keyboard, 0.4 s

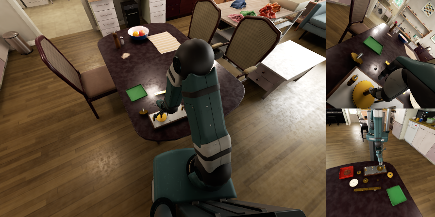R -20 751 462, -3 100 0, -35 -1 94, 16, tips 15 25 124, 15 69 125, 6 43 74. Base. Camera 863, 0 84 54, 100 0 0

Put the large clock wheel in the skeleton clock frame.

> a37 w24 k9 e6 j2 x1
